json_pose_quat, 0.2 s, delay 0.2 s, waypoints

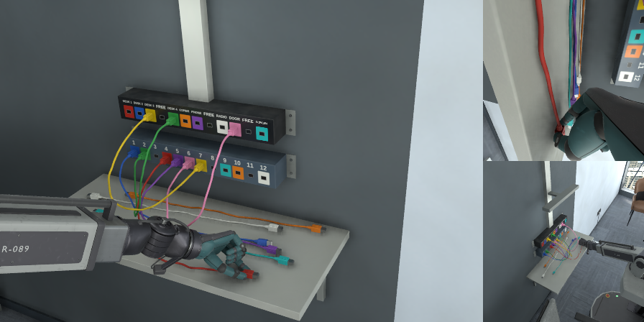R 619 -278 12, 9 -77 -63, 99 13 -1, 0, tips 14 38 121, 16 62 122, 7 33 74, -8 29 67, -17 31 59. Base. Camera -254 -810 820, 76 45 -46, 49 -87 -5
{"arm": {"position": [0.619, -0.278, 0.012], "rotation": [0.319, 0.595, 0.680, -0.285], "gripper": 0.000, "thumb": [0.014, 0.038, 0.121], "index": [0.016, 0.062, 0.122], "middle": [0.007, 0.033, 0.074], "ring": [-0.008, 0.029, 0.067], "little": [-0.017, 0.031, 0.059]}, "base": [0.000, 0.000, 0.000]}

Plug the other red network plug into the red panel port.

{"arm": {"position": [0.592, -0.286, 0.023], "rotation": [0.245, 0.568, 0.738, -0.271], "thumb": [0.018, 0.059, 0.112], "index": [0.020, 0.040, 0.115], "middle": [0.007, 0.032, 0.071], "ring": [-0.008, 0.029, 0.064], "little": [-0.016, 0.031, 0.059]}}
